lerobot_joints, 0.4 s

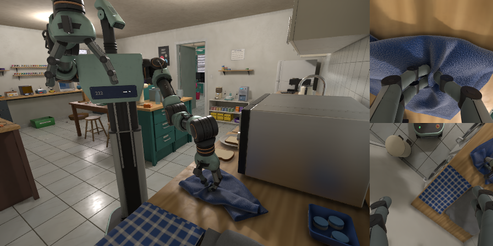R joints 105 -23 11 6 -115 -65, 623 13 1330, 0 0 -100, 0 100 0, 126, tips 0 -75 146, 12 74 147, -12 74 147. L joints 43 10 57 -1 -106 36, 597 361 940, -12 13 -98, -73 -68 0, 4, tips 0 11 147, 12 -10 147, -12 -10 149. Torso joints 805. Camera 1132 167 1347, -94 19 -29, 21 98 -3
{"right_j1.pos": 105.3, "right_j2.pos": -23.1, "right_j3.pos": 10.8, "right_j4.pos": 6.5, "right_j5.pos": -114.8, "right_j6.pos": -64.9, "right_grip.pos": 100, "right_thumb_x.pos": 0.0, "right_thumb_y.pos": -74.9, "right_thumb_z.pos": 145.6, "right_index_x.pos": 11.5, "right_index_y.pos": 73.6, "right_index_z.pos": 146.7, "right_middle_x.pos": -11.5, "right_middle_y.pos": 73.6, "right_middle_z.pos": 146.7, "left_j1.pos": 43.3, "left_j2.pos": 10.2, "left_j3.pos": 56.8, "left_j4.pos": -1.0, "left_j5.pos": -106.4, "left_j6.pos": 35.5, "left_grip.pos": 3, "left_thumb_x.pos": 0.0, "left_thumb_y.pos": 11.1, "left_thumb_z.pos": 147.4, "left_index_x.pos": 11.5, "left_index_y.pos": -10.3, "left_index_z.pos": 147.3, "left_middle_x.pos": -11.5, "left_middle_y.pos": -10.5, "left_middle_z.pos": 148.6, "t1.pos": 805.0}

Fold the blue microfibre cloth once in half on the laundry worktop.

{"right_j1.pos": 105.4, "right_j2.pos": -23.1, "right_j3.pos": 10.8, "right_j4.pos": 6.5, "right_j5.pos": -114.8, "right_j6.pos": -64.9, "right_grip.pos": 100, "right_thumb_x.pos": 0.0, "right_thumb_y.pos": -74.9, "right_thumb_z.pos": 145.6, "right_index_x.pos": 11.5, "right_index_y.pos": 73.6, "right_index_z.pos": 146.8, "right_middle_x.pos": -11.5, "right_middle_y.pos": 73.6, "right_middle_z.pos": 146.8, "left_j1.pos": 43.3, "left_j2.pos": 10.2, "left_j3.pos": 56.7, "left_j4.pos": -1.0, "left_j5.pos": -106.4, "left_j6.pos": 35.5, "left_grip.pos": 0, "left_thumb_x.pos": 0.0, "left_thumb_y.pos": 4.4, "left_thumb_z.pos": 144.0, "left_index_x.pos": 11.5, "left_index_y.pos": -0.8, "left_index_z.pos": 145.1, "left_middle_x.pos": -11.5, "left_middle_y.pos": -1.5, "left_middle_z.pos": 145.1, "t1.pos": 804.9}
